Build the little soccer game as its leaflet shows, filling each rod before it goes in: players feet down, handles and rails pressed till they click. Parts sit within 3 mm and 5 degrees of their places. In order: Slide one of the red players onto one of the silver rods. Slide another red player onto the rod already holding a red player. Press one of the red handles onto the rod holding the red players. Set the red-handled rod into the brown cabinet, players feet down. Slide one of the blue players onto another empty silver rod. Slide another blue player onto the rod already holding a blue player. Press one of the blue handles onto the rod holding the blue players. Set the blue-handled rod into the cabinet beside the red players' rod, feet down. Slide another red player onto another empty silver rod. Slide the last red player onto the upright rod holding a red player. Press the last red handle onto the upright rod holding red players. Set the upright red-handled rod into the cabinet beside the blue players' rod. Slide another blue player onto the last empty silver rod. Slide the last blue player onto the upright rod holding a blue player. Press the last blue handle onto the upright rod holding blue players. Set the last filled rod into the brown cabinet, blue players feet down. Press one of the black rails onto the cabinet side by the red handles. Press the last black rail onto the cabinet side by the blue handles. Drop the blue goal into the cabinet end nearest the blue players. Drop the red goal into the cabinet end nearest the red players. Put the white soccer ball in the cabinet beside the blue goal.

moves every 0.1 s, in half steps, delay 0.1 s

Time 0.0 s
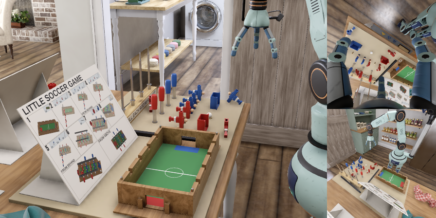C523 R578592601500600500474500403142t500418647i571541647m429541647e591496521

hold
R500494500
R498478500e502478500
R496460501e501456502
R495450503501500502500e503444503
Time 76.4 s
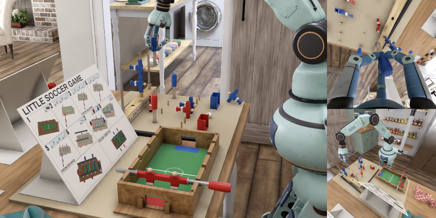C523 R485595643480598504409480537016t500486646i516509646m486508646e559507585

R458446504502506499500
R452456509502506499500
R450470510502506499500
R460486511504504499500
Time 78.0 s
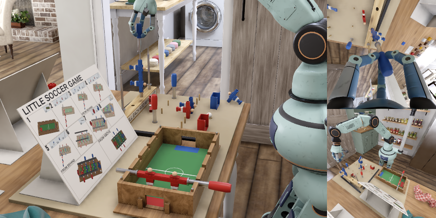C523 R471584645476596512413473542016t500486646i516509646m486508646e554511584

R502514500
hold
R500504500
hold
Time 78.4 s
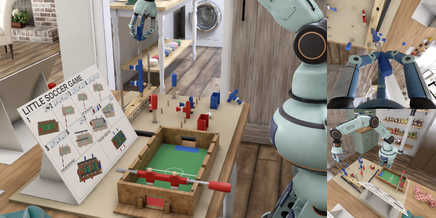C523 R472587645476596512413473542016t500486646i516509646m486508646e554511584

hold
R500510500t500523486i471482478m529484479
R498520500t500527483i467480472m533482473
R498526500499500498500t500528482i466480471m534481472
R500526500t500523486i471483478m529484479
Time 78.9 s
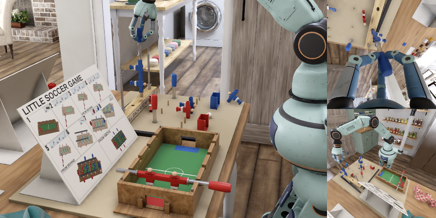C523 R471590645477597512413474542015t500486646i515509646m486508646e553513585

R500526500t500520489i475485482m526486483
R500524500
R500526498t500521488i473483480m527485481
R500532500t500523486i470481477m530483477
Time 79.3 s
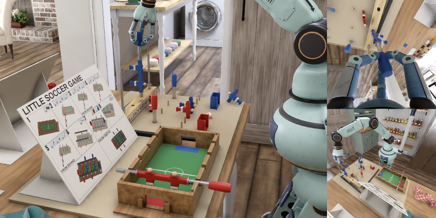C523 R471593645477597512413474542016t500487646i516509645m487508646e552513585

Rt500526483i467480475m533480473
Rt500527482i466479473m534479471
R498516501
R498504501i466479473
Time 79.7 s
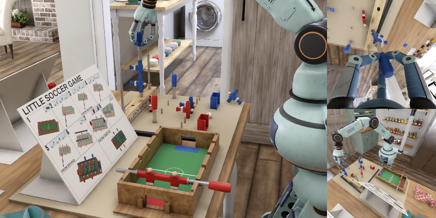C523 R472593645476596512413473542015t500488645i515510645m487510646e552513585

R498490501
R500478500
R500478500
hold
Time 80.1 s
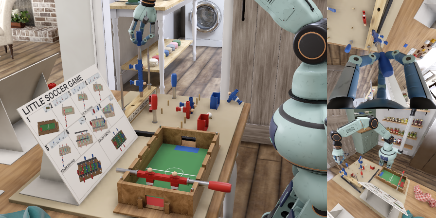C523 R471591645477597511413475543015t500487645i516510645m487509646e553513585

hold
hold
R500502500
R500506500
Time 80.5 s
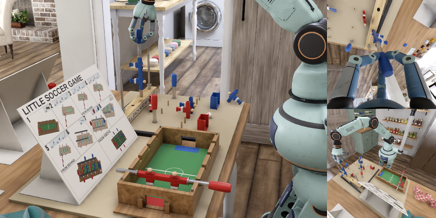C523 R471590645477597511413475543015t500487645i516510645m487509646e553513585

R500512500
R500514500t500521487i473484481m527484480
R500510498t500508496i490494495m510494495
Rt500499500i501500500m499500500
